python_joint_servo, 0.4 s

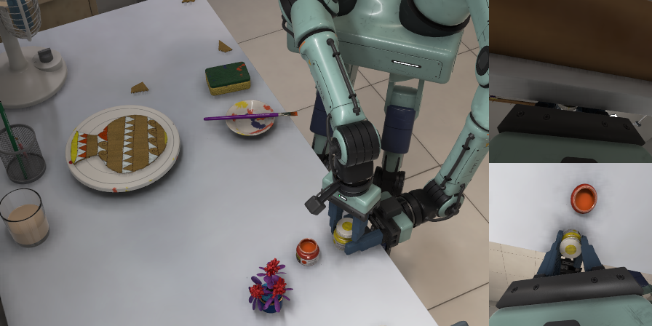R joints -19 77 15 40 -37 71 -122, 520 82 804, 0 0 -100, -34 -94 0, 40. L joints 17 73 -2 90 -65 -74 -1, 518 80 765, 71 -70 0, 70 71 0, 42. Torso joints 328. Camera 1338 224 1910, -61 -26 -75, -35 94 -3
right.servo_j([-0.339, 1.347, 0.261, 0.703, -0.654, 1.232, -2.136])
right.gripper.move(0.040)
left.servo_j([0.301, 1.268, -0.043, 1.578, -1.139, -1.295, -0.024])
left.gripper.move(0.042)
torso.move(0.328)

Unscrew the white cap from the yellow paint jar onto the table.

right.servo_j([-0.293, 1.190, 0.293, 0.976, -0.697, 1.154, -2.048])
right.gripper.move(0.030)
left.servo_j([0.300, 1.265, -0.042, 1.579, -1.139, -1.294, -0.023])
left.gripper.move(0.060)
